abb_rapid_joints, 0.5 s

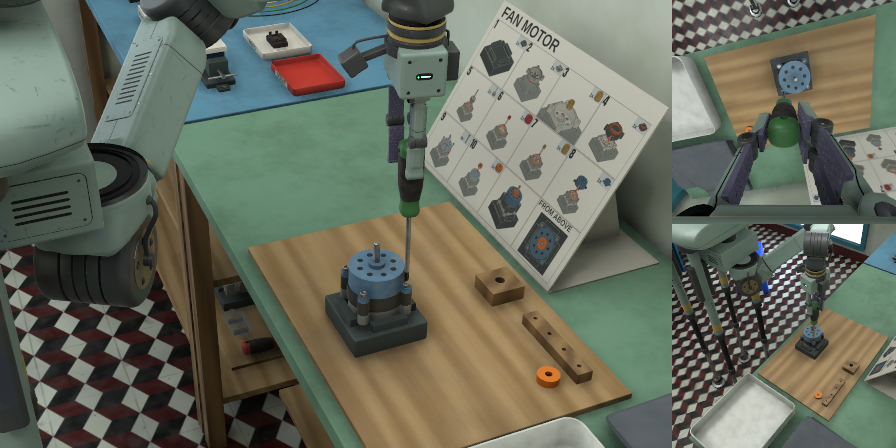R joints -59 116 58 107 54 108 130, 596 -30 282, 0 0 -100, 22 98 0, 31. Torso joints 600. Base. Camera 122 -944 864, 32 77 -55, 92 -38 0
MoveAbsJ [-58.6,116.2,58.5,107.5,53.7,108.4,130.0], vmax, fine, tool0;
g_MoveTo 31.0;
Set_torso [600.4];
Set_base [0.0,0.0,0.0];

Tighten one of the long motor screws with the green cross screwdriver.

MoveAbsJ [-60.5,119.4,60.4,107.4,51.7,105.1,65.7], vmax, fine, tool0;
g_MoveTo 22.0;
Set_torso [601.2];
Set_base [0.1,-0.1,0.0];
